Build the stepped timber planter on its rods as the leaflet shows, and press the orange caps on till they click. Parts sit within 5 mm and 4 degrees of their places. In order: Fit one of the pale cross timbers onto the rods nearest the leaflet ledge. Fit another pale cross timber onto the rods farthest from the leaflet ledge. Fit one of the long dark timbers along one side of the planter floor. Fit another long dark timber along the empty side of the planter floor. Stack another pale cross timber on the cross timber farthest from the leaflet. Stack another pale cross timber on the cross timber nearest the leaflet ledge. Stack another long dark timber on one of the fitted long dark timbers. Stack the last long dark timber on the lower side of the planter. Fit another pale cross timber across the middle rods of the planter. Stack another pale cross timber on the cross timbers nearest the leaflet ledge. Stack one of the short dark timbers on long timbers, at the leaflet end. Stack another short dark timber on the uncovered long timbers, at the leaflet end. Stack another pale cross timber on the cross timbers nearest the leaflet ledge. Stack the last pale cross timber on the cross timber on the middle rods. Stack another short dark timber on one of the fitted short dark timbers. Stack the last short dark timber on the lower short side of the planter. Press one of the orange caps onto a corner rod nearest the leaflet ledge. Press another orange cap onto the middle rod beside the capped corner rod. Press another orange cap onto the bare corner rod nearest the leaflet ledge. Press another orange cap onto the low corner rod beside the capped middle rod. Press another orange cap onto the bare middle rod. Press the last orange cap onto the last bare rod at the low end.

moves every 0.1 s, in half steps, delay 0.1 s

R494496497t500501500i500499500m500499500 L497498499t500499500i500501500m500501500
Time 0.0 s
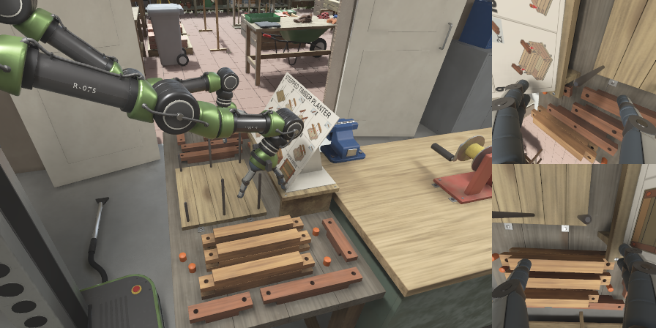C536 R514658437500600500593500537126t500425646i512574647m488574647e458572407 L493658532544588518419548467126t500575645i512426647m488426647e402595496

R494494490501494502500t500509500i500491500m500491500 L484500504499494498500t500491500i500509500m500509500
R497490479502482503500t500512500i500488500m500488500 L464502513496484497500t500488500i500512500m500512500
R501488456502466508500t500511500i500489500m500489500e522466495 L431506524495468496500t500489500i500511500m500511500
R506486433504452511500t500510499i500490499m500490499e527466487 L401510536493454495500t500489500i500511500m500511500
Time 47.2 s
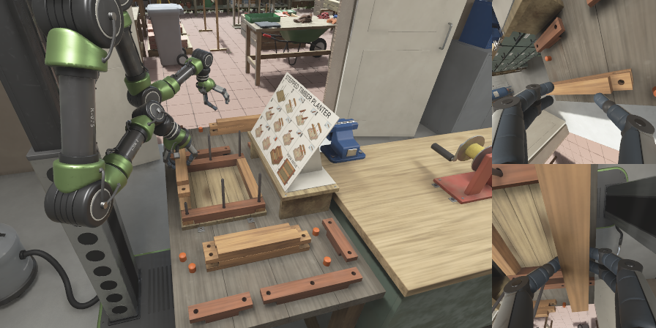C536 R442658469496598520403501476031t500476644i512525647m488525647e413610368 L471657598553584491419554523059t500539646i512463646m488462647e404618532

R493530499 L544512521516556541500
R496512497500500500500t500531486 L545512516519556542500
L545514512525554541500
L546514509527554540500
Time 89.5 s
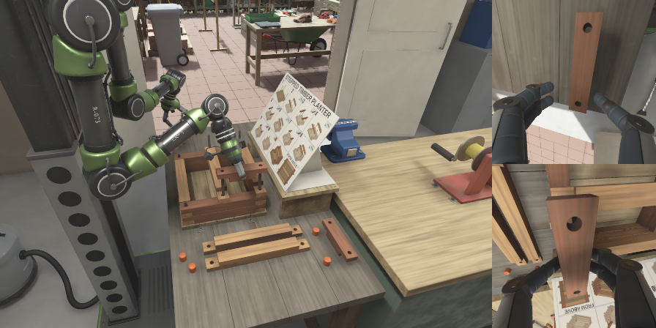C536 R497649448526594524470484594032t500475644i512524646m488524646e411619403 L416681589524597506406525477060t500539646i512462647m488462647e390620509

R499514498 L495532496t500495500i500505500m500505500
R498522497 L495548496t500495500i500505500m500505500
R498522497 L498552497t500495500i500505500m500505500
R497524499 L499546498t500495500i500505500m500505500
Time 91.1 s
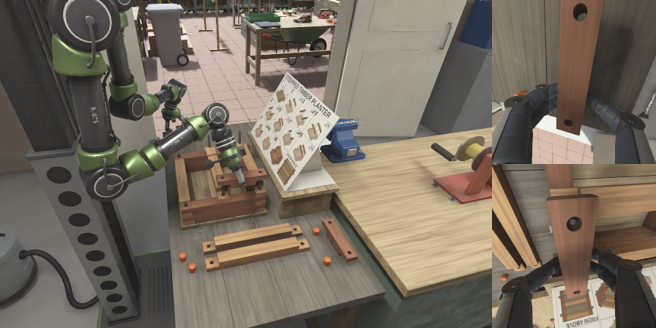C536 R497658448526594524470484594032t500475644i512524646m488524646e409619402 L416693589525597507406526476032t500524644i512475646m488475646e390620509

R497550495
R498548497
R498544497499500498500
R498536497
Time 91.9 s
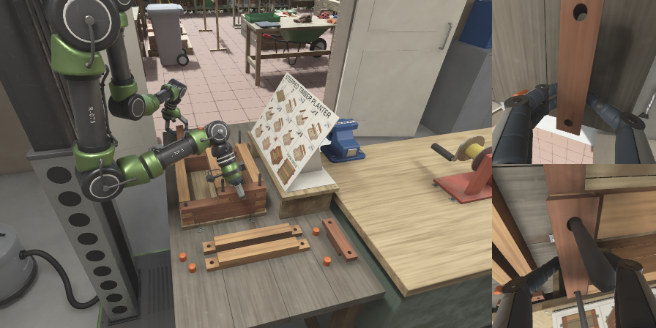C536 R497670448526594523470485594032t500475644i512524646m488524646e407619401 L416693589525597507406526476032t500524644i512475646m488475646e390620509

Rt500524491i500479492m500479492 L499486498
R499498498t500508498i500492498m500492498 L501472497499500498500
R499496498t500499500i500501500m500501500 L510452494497496495500
R499490498t500498500i500502500m500502500 L524442489493492492500
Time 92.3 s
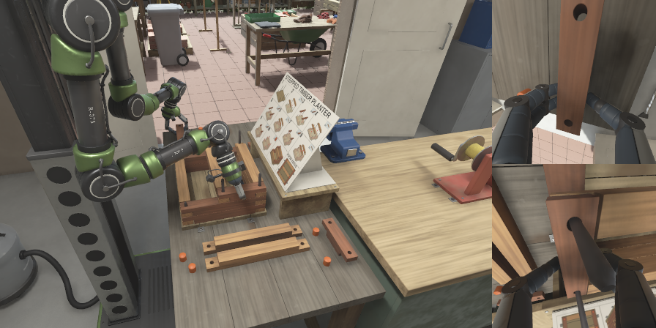C536 R497670448526594523470485594033t500474644i512525646m488525646e407619401 L416690589525597507406526476032t500524644i512475646m488475646e390620509

R499474498t500497500i500503500m500503500 L547450481489482483500
R502452495498500501500t500497500i500503500m500503500 L570464473485476476500
R507426480491500505500t500489501i500512500m500512500 L585480467482470471500
R513412458483502510500t500491501i500510500m500511500 L590486464483468469500
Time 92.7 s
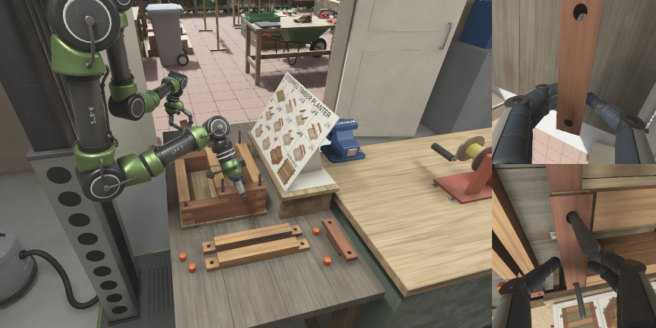C536 R497665447526594523470485594041t500470645i512529647m488528647e407619401 L426682585534594504413533464032t500524644i512475646m488475646e390620510

R526440426468506516500t500493501i500508500m500508500 L590490464483468466500
R535484398454508521500t500497500 L591492461485468465500
R538528392451508523500 L594492459489466463500
R534554401457508522500 L600492454489462460500
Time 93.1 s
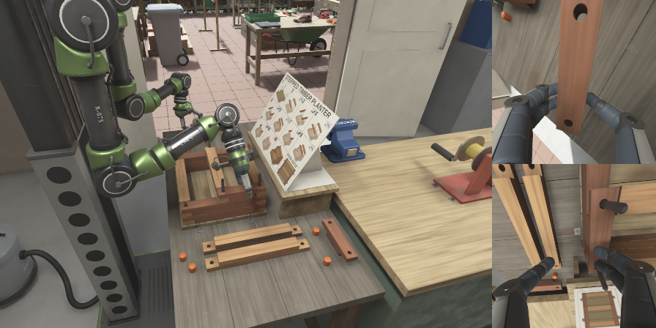C536 R503657431515599499475505597059t500462645i512538647m488538647e416620408 L445680578554584505433546442032t500524644i512475646m488475646e388619509

R526572424466506517500 L611486448492458456500
R518578442475504512500 L617482440495452455500
R509578463482502505500 L619474430500448459500
R505574477489500504500 L613466419501442465500
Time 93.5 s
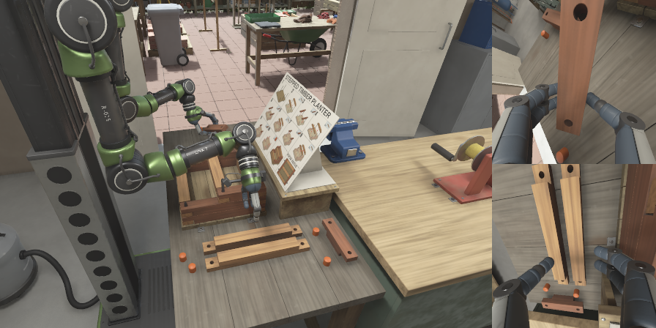C536 R507669420506598482476519595060t500461645i512538647m488538647e420620410 L463678570568571517460557428032t500524644i512475646m488475646e384619504

R502564487494500501500 L598454409502440478500
R502552495 L581442403501440490500
R499534498 L559430396496442505500
L539420394488442516500
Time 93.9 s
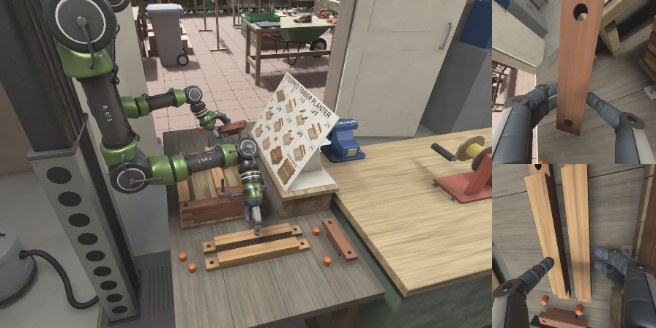C536 R508681417505597478476522594060t500461645i512538647m488538647e423620411 L481668553561564546496560420032t500524644i512475646m488475646e369616507

L517414395481446527500
L496414402474450535500
L477416410468456541500
L465418416461460542500
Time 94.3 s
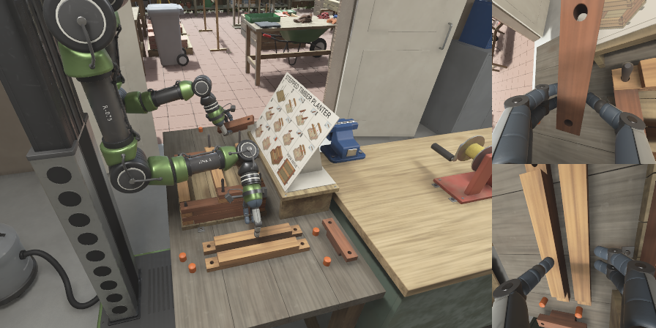C536 R508681418505597478476522594060t500461645i512538647m488538647e422620411 L483656537536578551511551415032t500524644i512475646m488475646e374618515

L459420422460462543500
L457428426459464541500
L462458439462470535500
L470498455471478525500
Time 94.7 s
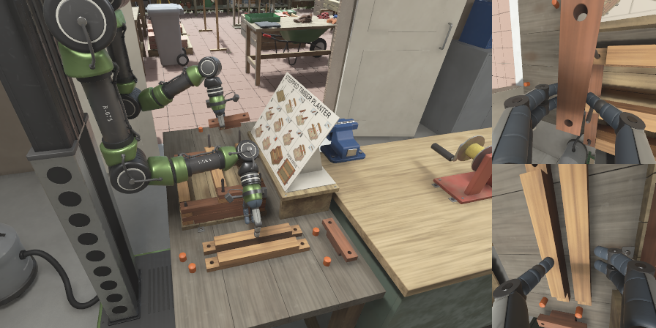C536 R508681417505597478476522595060t500461645i512538647m488538647e422620411 L475642521502595533522531408032t500524644i512475646m488475646e391620517

L481530474481486515500
L489540488490494508500
L494532497
L497516499498500501500t500469486i500528489
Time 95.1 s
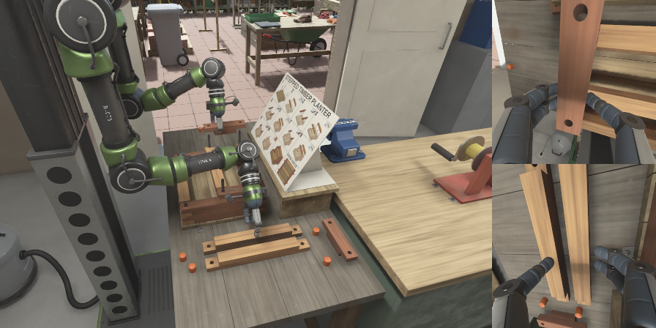C536 R508681418505597478476522595060t500461645i512538647m488538647e422620411 L472648518493597524525525407032t500524644i512475646m488475646e391620517

hold
hold
hold
R498514501t500502500i500497500m500497500 L497504502498500497500
R497530504t500505500i500495500m500495500 L493510504495500496500
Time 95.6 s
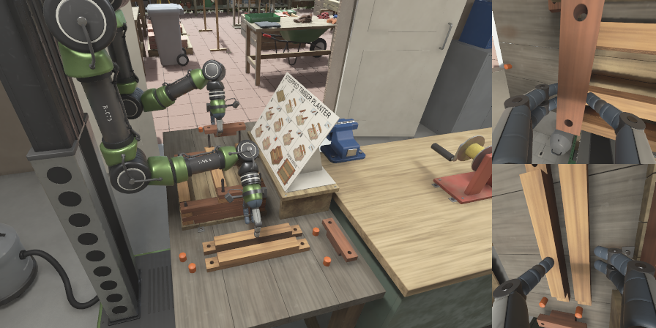C536 R508681418505597478476522595059t500461645i512538647m488538647e422620411 L472649518493597524525525406032t500524644i512475646m488475646e391620517

R497546504i500495500m500495500 L493518504495500496500
R498550501t500505500i500495500m500495500 L497524502
R497544499t500505500i500495500m500495500 L498526501
R497534499t500505500i500495500m500495500 L498524501
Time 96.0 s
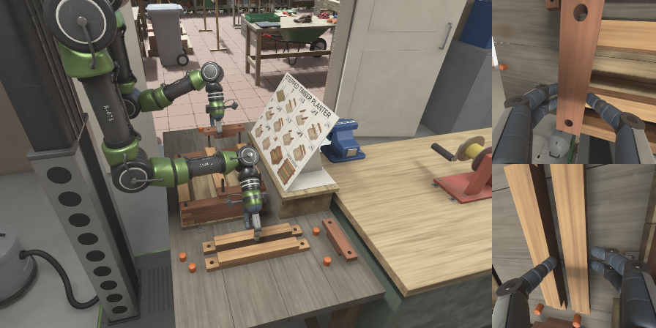C536 R508688418505597478476522594050t500466645i512533647m488533647e424620412 L472652518495597522526522406032t500524644i512475646m488475646e388620517

R497520499t500505500i500495500m500495500 L497516499
Rt500505500i500495500m500495500
Rt500505500i500495500m500495500
Rt500500501i500495500m500495500
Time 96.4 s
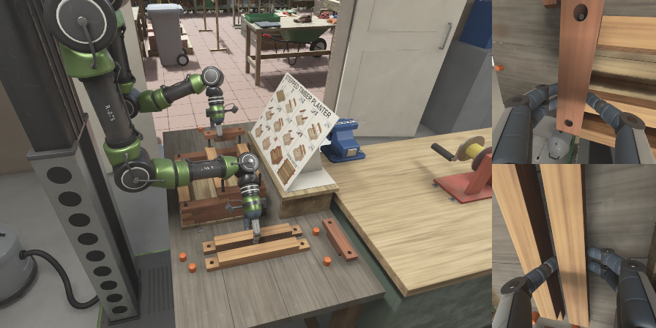C536 R508693418505597478476522595038t500472645i512527647m488527647e424620412 L472655518495597522526522406032t500524644i512475646m488475646e387620517

Rt500512496i500491497m500491497
Rt500525490i500481494m500481494
Rt500535483i500474490m500474490
R500498500i500474490m500474490 L500500500
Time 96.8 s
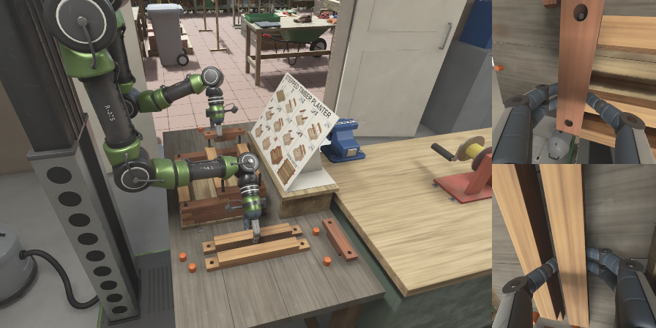C536 R508693418505597478476522595033t500475645i512525646m488525646e424620412 L472655518495597522526522406032t500524644i512475646m488475646e387620517

Ri500473489m500472489 L498514501
Ri500472489 L499532503
L497544504
L497550504
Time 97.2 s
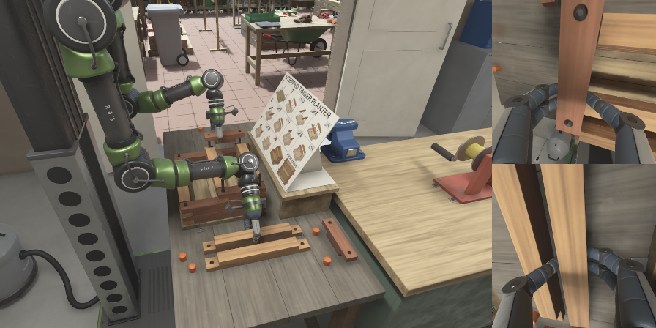C536 R508693418505598478476522595032t500476644i512525646m488525646e425620412 L472659519495597522526522406032t500524644i512475646m488475646e386620517

L498546501
L498544501
L498536501
L498528501
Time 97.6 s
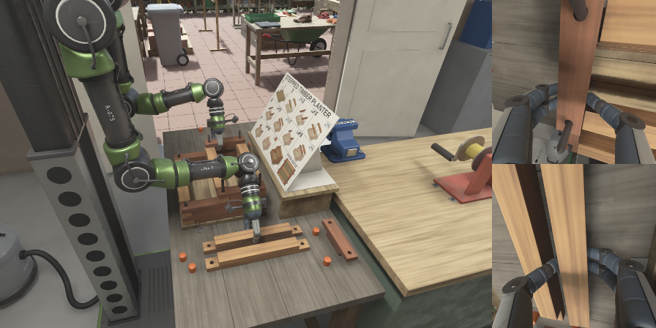C536 R508693418505598478476522595032t500476644i512525646m488525646e425620412 L472668519495597522526522406032t500525644i512475646m488475646e385620516

L498516501
hold
hold
hold
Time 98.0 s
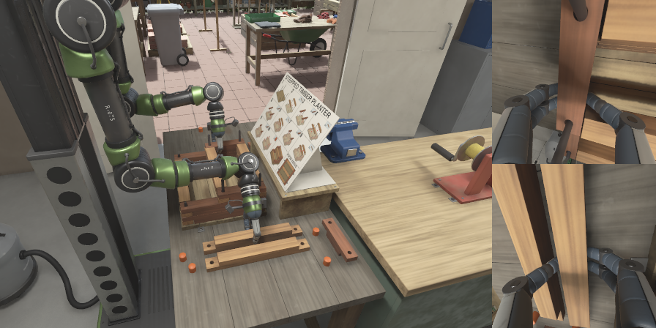C536 R508693418505598478476522595032t500476644i512525646m488525646e425620412 L472670519495597522526522406032t500525644i512475646m488475646e384620516

R497476499 Lt500476491i500521493m500522493
R497450499 L498496501t500492498i500508498m500508498
R497416499499500498500 L498494501t500501500i500499500m500499500
R499394498497496495500 L498490501t500502500i500498500m500498500
R496378493496490489500t500531486 L497476499t500502500i500497500m500497500
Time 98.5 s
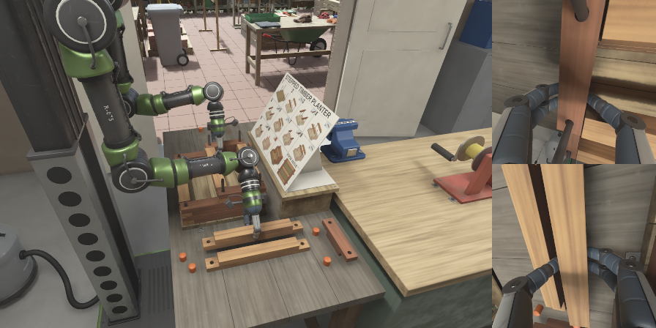C536 R508686418505597478476522595032t500476644i512525646m488525646e423620411 L472670519495597522526522406035t500527645i512475646m488475646e384620516

R496370489495484482500 L497458499t500503500i500496500m500496500
R491370480493474472500 L497428502t500506500i500494500m500494500
R491374475493464463500 L496406509499496498500
R490386478495456457500 L491400533497490495500
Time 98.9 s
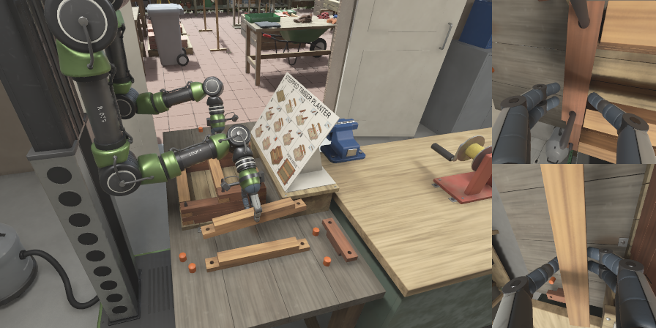C536 R508661415521595477468529590032t500476644i512525646m488525646e410619406 L472661519495598522526522406045t500532645i512469646m488469646e386620517

R491402491498448460500 L483414560494484490500
R491422525500442470500 L476456593493476483500
R492438559501436481500 L472500614493470479500
R492454593501432493500 L468534628494468476500
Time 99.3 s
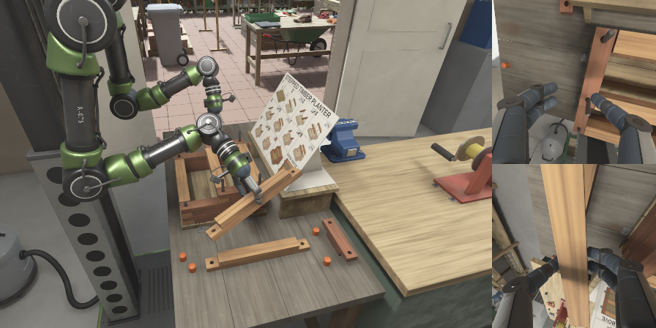C536 R507645415545588485452538579032t500476644i512525646m488525646e397616399 L470648528499598518535517408049t500534645i512467646m488467646e385620515

R493468616497432504500 L467546630495466475500
R493482632495432512500 L466540629497466474500
R495490640491434516500 L469526622498468476500
R495498644487438518500 L476518598500474479500
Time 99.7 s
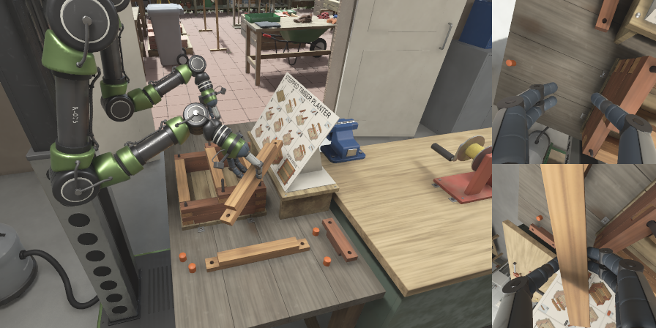C536 R506639434547588504424539552032t500476644i512525646m488525646e396616394 L464654551511598515555506417049t500534645i512467646m488467646e381619509

R496502646484440520500 L483514569501482486500
R496504649481442520500 L490512535501490493500
R493506648480442518500 L494506515
R492506646479444516500
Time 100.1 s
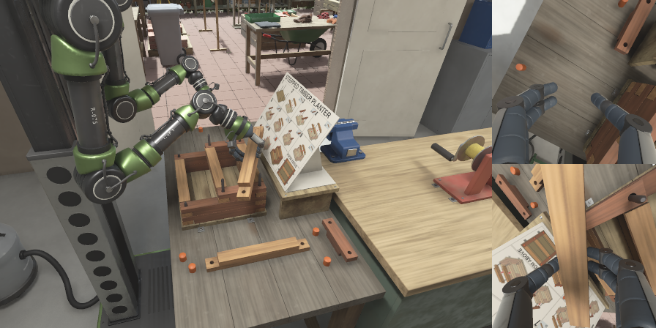C536 R505639463532594510406531512032t500476644i512525646m488525646e414620404 L461657565519597516565499424049t500534645i512467646m488467646e383619506

R493508636478448514500
R495516606483460510500
R496522571490472506500
R496520534495486503500
